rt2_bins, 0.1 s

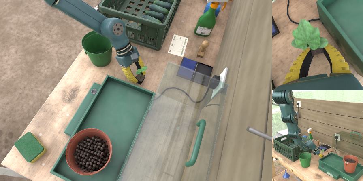R 426 61 29, 53 -18 -83, -31 -95 0, 30. Camera 566 -347 733, -16 44 -89, 92 39 3

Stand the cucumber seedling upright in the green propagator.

0 128 127 134 128 128 128 178
